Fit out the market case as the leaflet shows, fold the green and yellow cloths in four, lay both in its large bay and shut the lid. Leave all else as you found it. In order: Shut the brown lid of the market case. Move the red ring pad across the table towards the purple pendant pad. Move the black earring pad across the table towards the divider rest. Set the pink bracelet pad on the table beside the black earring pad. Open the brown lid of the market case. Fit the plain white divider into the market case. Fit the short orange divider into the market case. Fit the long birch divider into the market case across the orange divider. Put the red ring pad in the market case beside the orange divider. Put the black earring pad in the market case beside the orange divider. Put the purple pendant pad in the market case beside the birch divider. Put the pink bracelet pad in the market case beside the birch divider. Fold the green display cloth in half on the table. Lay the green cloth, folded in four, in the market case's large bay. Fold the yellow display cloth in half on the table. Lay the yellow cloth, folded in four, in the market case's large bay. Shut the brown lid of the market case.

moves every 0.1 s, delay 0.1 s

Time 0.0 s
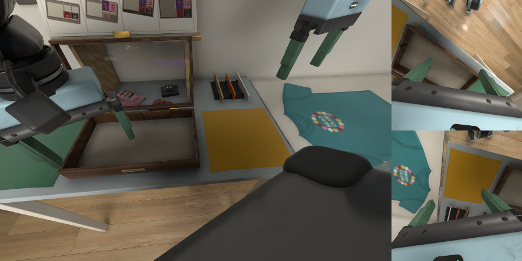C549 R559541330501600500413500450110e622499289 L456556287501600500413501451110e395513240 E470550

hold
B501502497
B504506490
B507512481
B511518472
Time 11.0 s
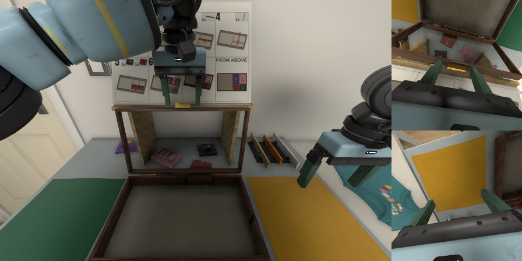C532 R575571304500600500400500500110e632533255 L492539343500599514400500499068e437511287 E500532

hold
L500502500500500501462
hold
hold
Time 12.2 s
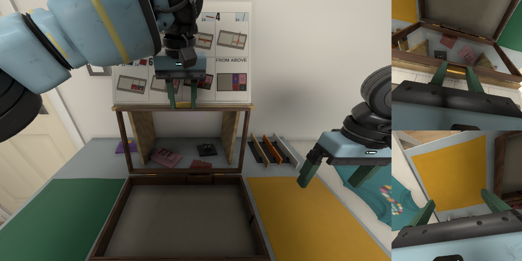C532 R575571304500600500400500500110e632533255 L492539343500599514400500499044e436511287 E500532

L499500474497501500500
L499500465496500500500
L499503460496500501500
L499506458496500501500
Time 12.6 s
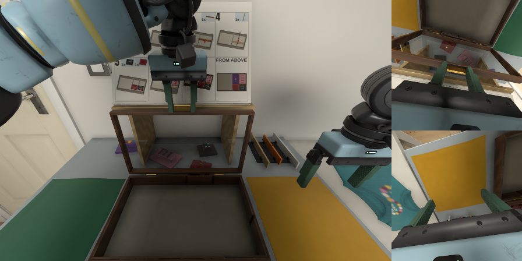C532 R575571304500600500400500500110e632533255 L492538331500599513400500500044e428510287 E500532

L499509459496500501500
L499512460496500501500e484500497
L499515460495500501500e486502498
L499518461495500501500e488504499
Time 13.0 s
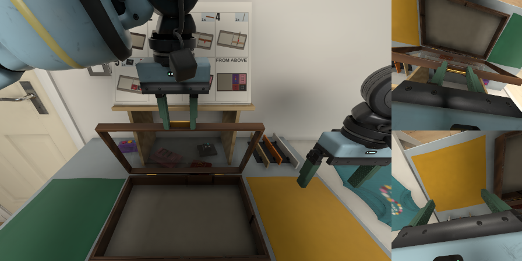C532 R575571304500600500400500500110e632533255 L492541312501600509400501500043e420510285 E500532

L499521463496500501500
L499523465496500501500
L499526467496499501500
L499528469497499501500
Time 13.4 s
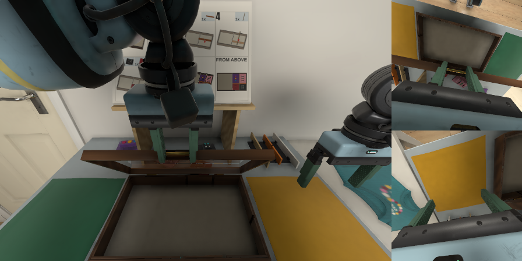C532 R575570304500600500400500500110e632533255 L492549296500600504400500500044e416512286 E500532

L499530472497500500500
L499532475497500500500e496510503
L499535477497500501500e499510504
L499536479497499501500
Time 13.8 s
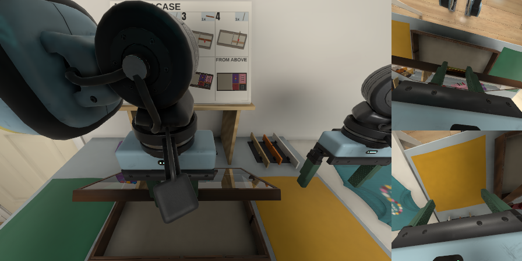C532 R575570304500600500400500500110e632533255 L492562283501600501400501500044e414517287 E500532

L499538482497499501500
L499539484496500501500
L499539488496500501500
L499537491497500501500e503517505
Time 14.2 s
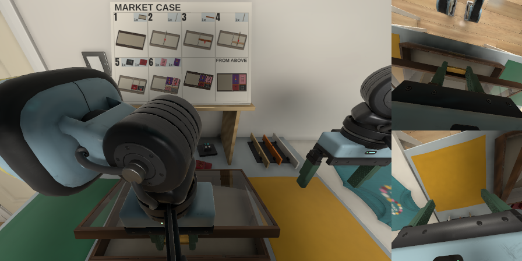C532 R575571304500600500400500500110e632533255 L492581275501600496400501500044e415526290 E500532

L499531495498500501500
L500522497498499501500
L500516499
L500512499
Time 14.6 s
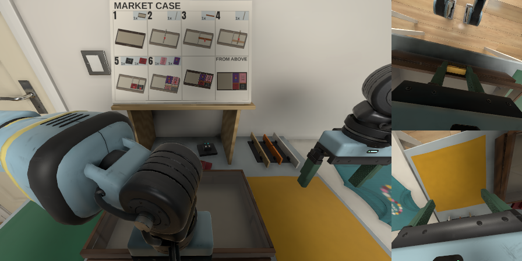C532 R575570304500600500400500500110e632532255 L492591273500600494400500500044e416530291 E500532

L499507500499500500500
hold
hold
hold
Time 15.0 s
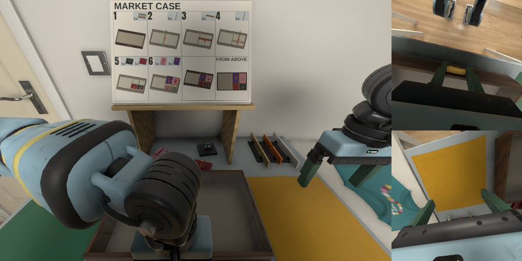C532 R575570304500600500400500500110e632533255 L492592273501600494400500500044e415531292 E500532

L500503500499500501520
hold
hold
hold
hold
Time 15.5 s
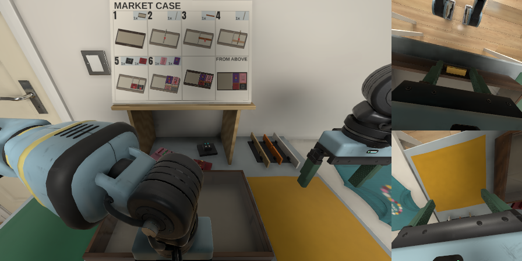C532 R575570304500600500400500500110e632533255 L492593273500600493400500500064e416532292 E500532

hold
L500494500
L500486501500500499494
L501477505501501499500
L503472513503502500500
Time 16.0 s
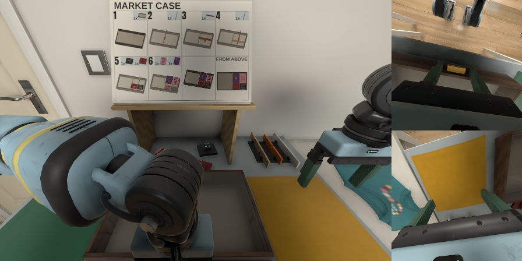C532 R575570304500600500400500500110e632532255 L492588273500600493400500500058e415529291 E500532

L506476530507504499500e503486497
L510483545510506498500e502489498
L511488552511507498500e504495500
L511491553511508498500e507498501
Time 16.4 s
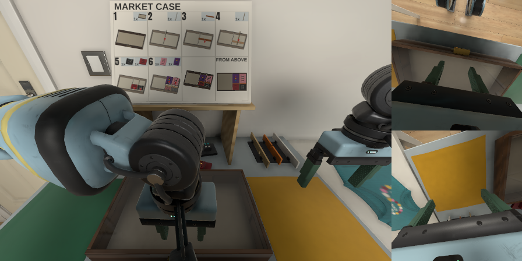C532 R575570304500600500400500500110e632533255 L495579288502600504400502507058e417525290 E500532

L511495554512508498500e507498501
L512498554513508498500
L512501554513508499500
L511504554512507499500
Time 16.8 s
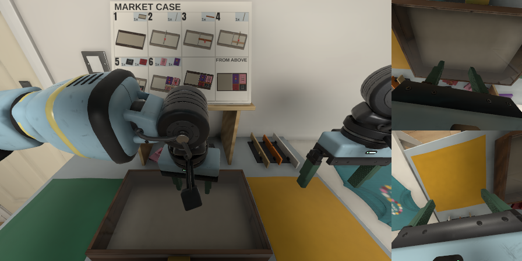C532 R575570304500600500400500500110e632533255 L500577312507597521402502520058e420526291 E500532

L510505551510506499500
L508505547508505499500
L504509541
L501516535502501500500
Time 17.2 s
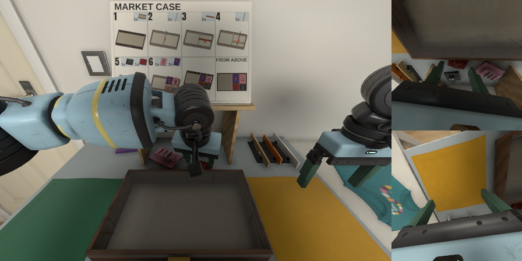C532 R575570304500600500400500500110e632533255 L504579334510594533404500528058e425530293 E500532

L500524525
L501529514
L500524507
L500516504
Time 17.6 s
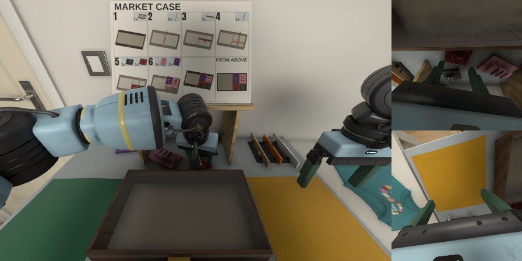C532 R575570304500600500400500500110e632533255 L504590343510594534404500528058e427536294 E500532

L500508502
L501503500
hold
L500500499
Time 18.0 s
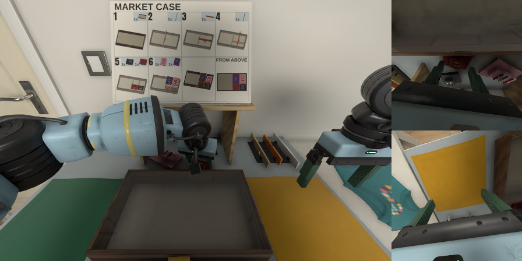C532 R575570304500600500400500500110e632533255 L504593344510593534404500528058e428537295 E500532

hold
hold
hold
L501504502
L501508505500501500500
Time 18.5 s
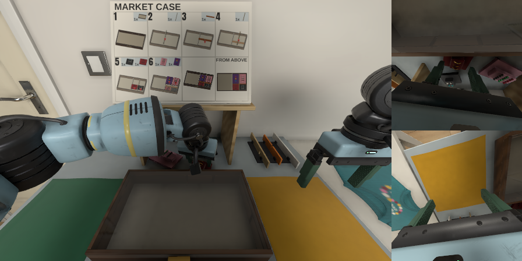C532 R575570304500600500400500500110e632533255 L505593344510593534404500528058e428538295 E500532

L502514507
L502516509500502500500
L502514508
L501510506501501499500
